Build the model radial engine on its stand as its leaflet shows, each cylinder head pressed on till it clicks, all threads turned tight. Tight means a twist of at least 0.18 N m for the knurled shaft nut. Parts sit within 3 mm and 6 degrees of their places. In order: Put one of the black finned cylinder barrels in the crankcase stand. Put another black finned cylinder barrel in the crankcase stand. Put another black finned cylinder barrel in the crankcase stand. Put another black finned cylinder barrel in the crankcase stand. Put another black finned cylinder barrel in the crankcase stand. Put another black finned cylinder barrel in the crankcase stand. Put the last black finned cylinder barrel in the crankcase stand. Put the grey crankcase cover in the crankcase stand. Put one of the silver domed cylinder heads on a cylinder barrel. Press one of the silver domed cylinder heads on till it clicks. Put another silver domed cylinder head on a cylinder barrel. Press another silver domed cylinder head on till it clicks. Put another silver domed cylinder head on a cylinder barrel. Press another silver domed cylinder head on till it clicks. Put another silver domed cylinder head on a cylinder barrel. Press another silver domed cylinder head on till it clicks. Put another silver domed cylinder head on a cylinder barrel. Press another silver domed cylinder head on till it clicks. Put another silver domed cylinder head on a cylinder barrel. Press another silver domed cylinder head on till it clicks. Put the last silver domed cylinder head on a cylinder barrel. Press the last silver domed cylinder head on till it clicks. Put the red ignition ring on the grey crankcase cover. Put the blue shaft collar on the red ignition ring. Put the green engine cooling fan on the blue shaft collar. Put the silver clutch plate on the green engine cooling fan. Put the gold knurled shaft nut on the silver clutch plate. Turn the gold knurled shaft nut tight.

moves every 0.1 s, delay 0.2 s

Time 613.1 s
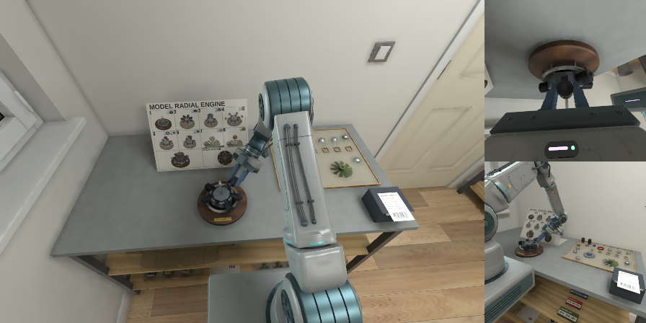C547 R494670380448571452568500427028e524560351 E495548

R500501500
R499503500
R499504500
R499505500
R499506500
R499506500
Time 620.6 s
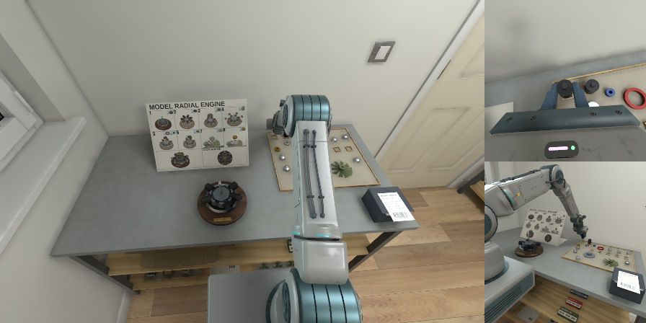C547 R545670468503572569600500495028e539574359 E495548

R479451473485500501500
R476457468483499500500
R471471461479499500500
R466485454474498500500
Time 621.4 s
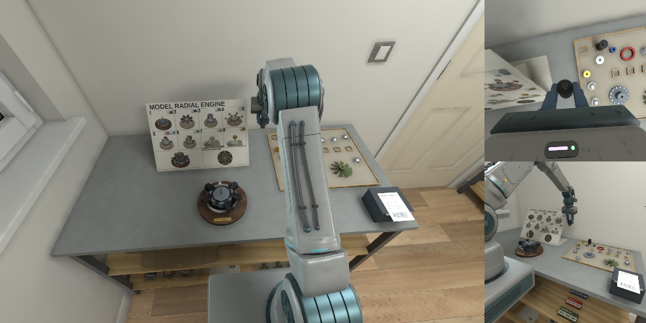C547 R523643439500597523600500499028e525551344 E495548

R458501443468498499500
R458500443468497499500
R459499444468497499500
R459499446469498499500
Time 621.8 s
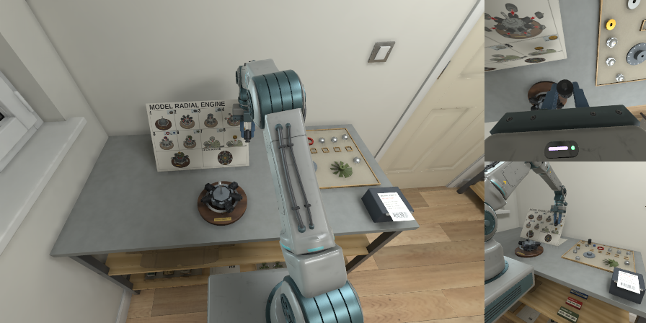C547 R504643414501597475600500503028e516556346 E495548

R464504452473498499500
R470511461478498499500
R479522472485499499500
R486531482490500499500
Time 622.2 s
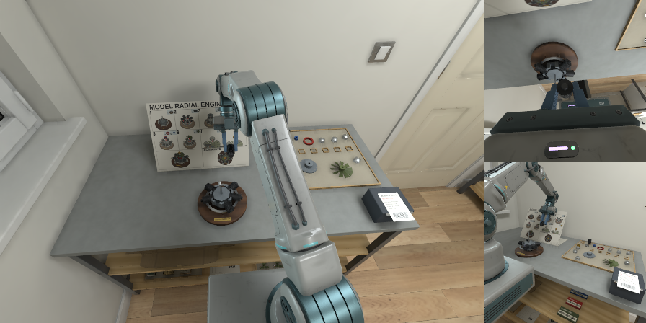C547 R489645394503581441600500506028e509564349 E495548

R491536488493500500500
R492537491495500500500
R492536491496499500500
R493533492497499500500
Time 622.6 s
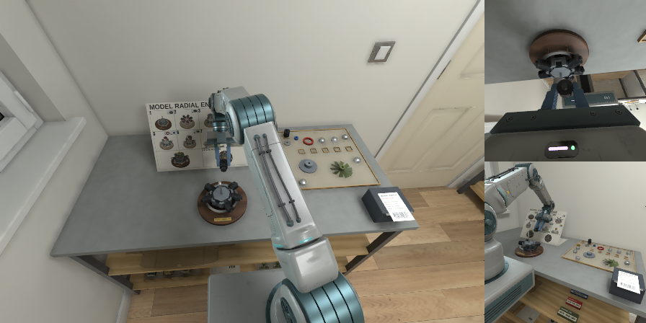C547 R484658388504573432600500506028e506573353 E495548

R495526494498500500500
R497517496
R498508498499500500500
hold
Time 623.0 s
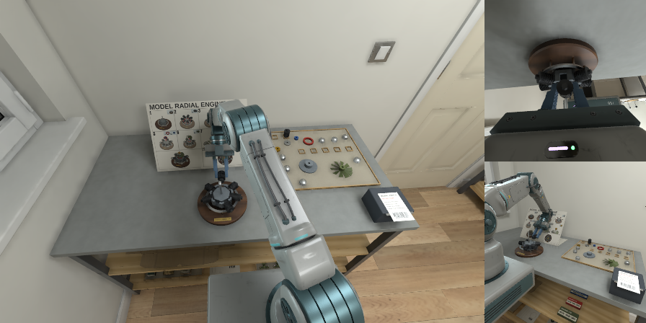C547 R482669385505571430600500507028e504580355 E495548

R500500500500500500500
hold
hold
hold
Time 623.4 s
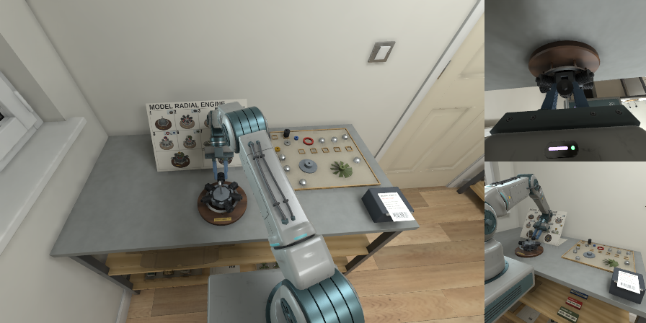C547 R482670385505571429600500507028e503581355 E495548

hold
R500501499
R500503499
R500505499
R500505499
R500505498
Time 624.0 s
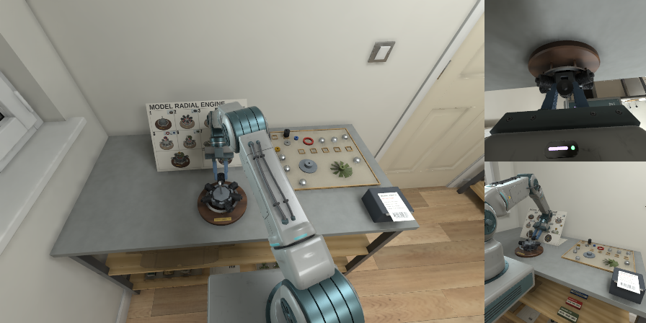C547 R482671385505571429600500507028e503581355 E495548

R500506499
R500506499
R500506500
R500505500
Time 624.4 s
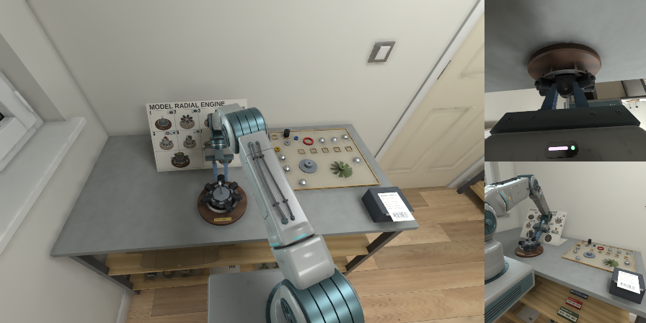C547 R482673384505571429600500507028e503583356 E495548

R500506500
R500506500
R500506500
R500505500
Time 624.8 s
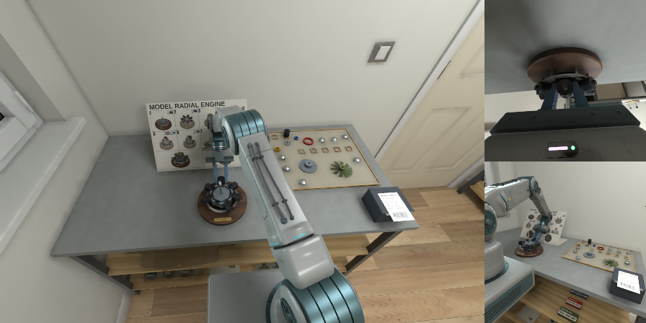C547 R482676384505571429600500507028e503584356 E495548

R500505500
hold
hold
hold
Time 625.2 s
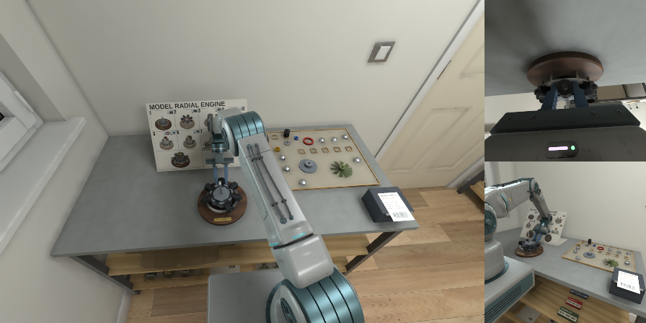C547 R481678384505571429600500507028e503586357 E495548

R500500500500500500510
R500500500500500500509
hold
hold
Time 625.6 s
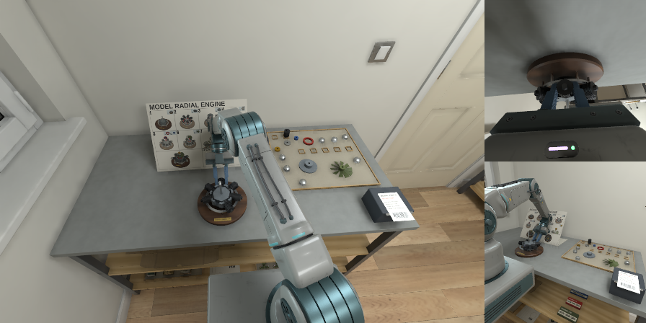C547 R481678384505571429600500507038e503586357 E495548

R500498500
R500494502
R501485505501500500500
R504473509503500500500
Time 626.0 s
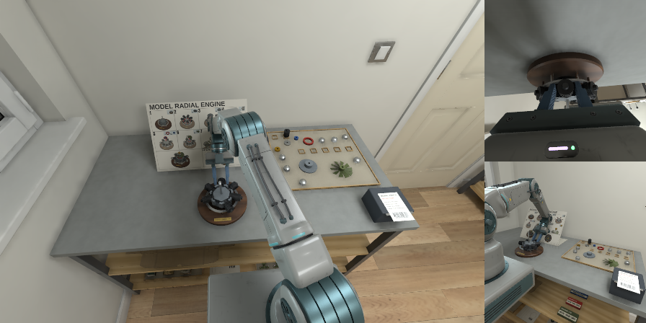C547 R481678384505571429600500507037e503586357 E495548

R510462514506500501503
R516455519509501501500
R523455524513502501500
R529458528517502501500
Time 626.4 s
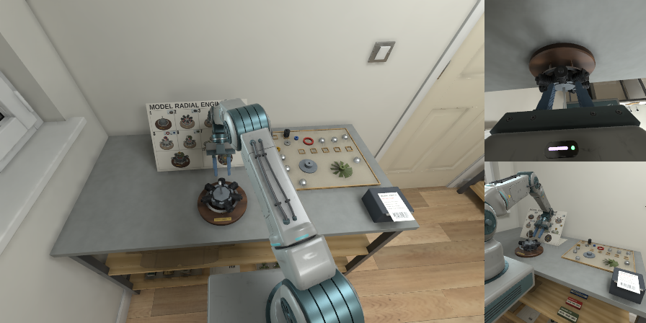C547 R484666389504575434600501507040e505579355 E495548

R535468533520503501500
R539481539523503501500
R544493544525503500500
R546499546527503500500
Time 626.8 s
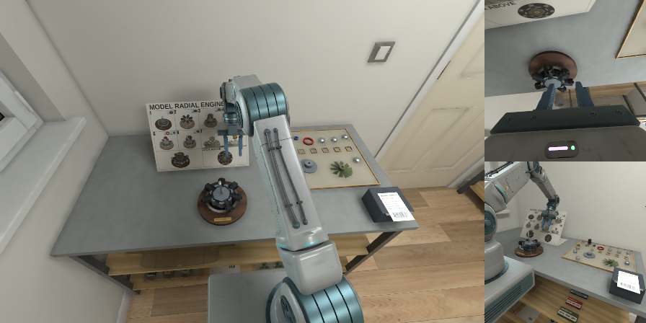C547 R499650404500591458600501502040e514560348 E495548

R548501547528503500500e516482490
R548501548529503500500
R548500549529504499500
R549499549529504499500
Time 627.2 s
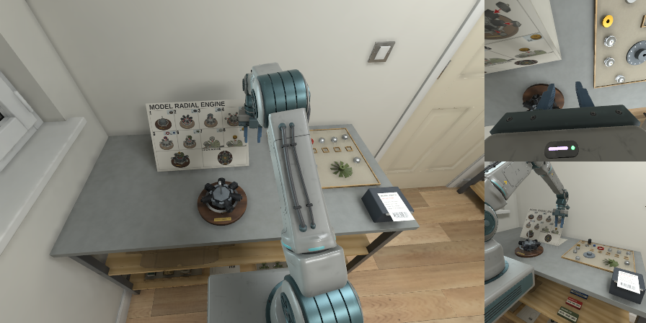C547 R516650420500600491600500498040e520554346 E495548

R549499549529503499500
R548498549529503498500
R547499547528503498500
R544502544526503498500
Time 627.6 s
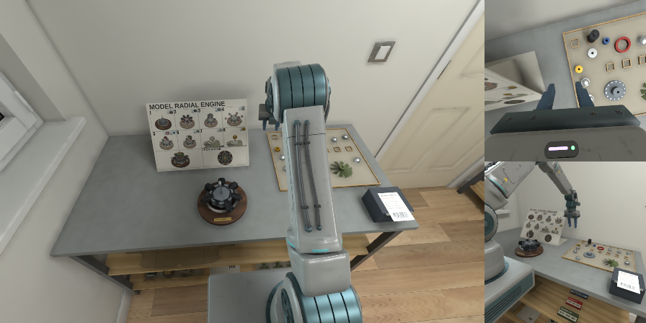C547 R536649440502595530600500493040e527551344 E495548

R538509537522503498500
R527519528517502499500
R518528519511501499500
R513535513507501499500
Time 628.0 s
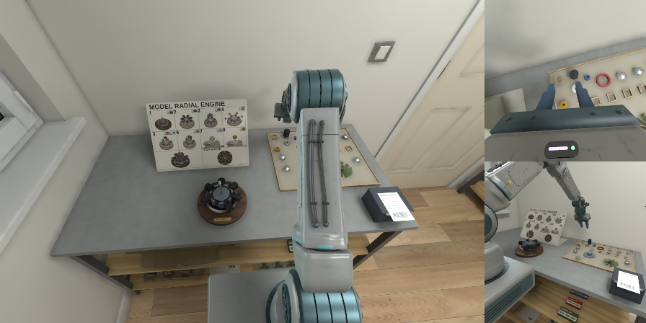C547 R554652458507579562599500489040e539556349 E495548

R509537511506500500500
R508536510505500500500
R508529508504501500500
R505521505503501500500
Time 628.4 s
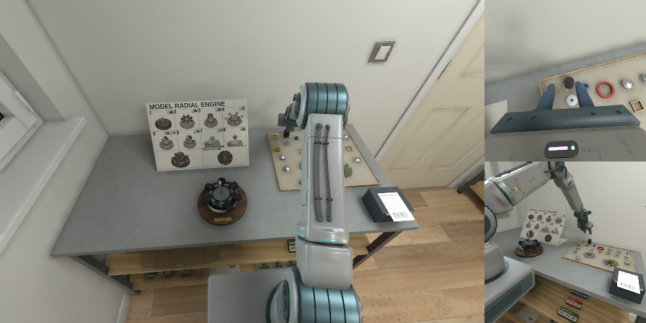C547 R559666463508573568599500488040e545566355 E495548

R503511502502500500500
R502505501
R500501500
hold
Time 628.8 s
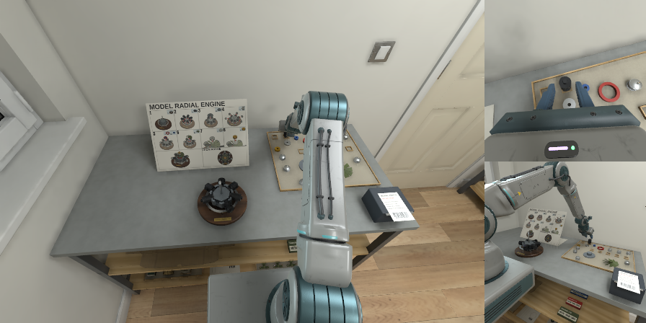C547 R561672464509571570599500487040e547571357 E495548

hold
hold
R500504502
R500508505
R501514509
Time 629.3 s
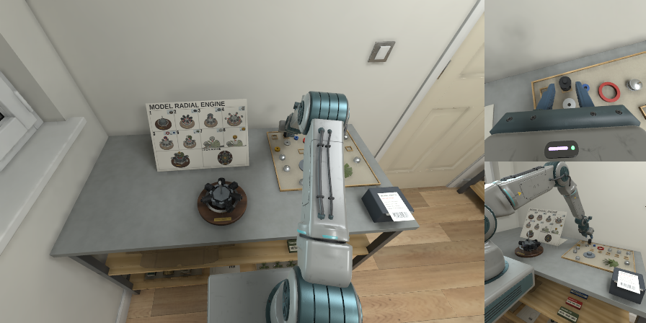C547 R561672464509571570599500488040e548571357 E495548

R501517511
R501519511
R501516510
R501511507
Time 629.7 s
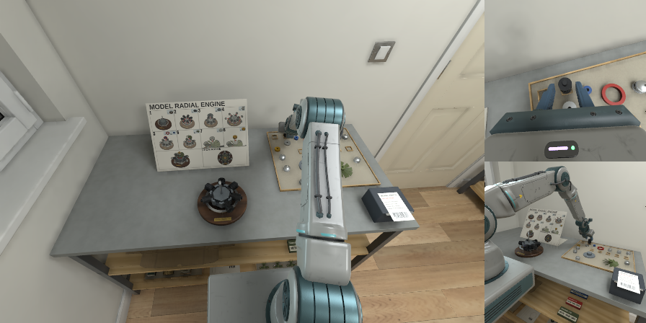C547 R561678468509571570599500488040e547579360 E495548

R501506504
hold
hold
R500500500500500500460
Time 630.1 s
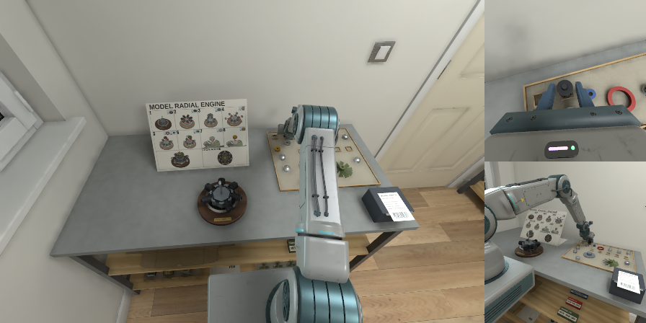C547 R561682470509571570599500488040e547583362 E495548

hold
hold
hold
hold
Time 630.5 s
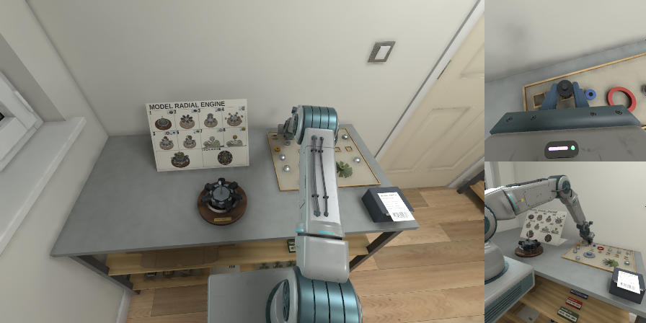C547 R562683470509571570599500488028e548583362 E495548

hold
R500497500
R500493500
R500483499
R499472498499499500500
R495459494497495500500
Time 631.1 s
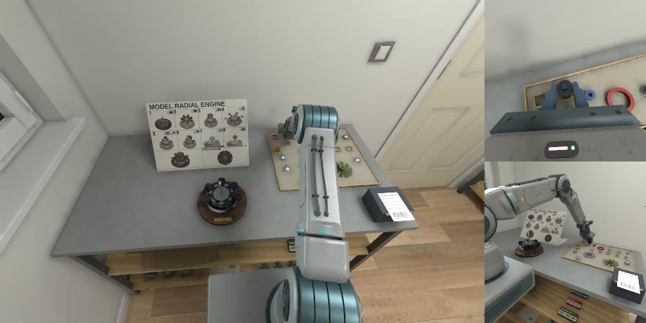C547 R562681470509571570599500488028e547583361 E495548

R492450490495491500500
R489443484493486500500
R485441481491483499500
R484440479490481499500
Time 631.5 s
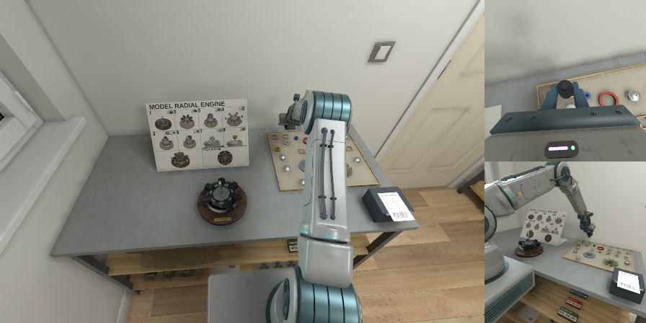C547 R559663468503574567600500496028e549571357 E495548

R483443478489480498500
R481451474488479497500
R477463469487477496500
R473480462486475495500
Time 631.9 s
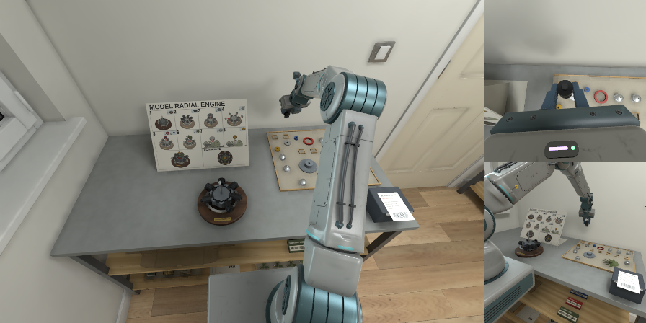C547 R552640459488583555597499523028e555556347 E495548

R471492457486473494500
R469500453486471492500
R469502452487471490500
R469502453488471488500
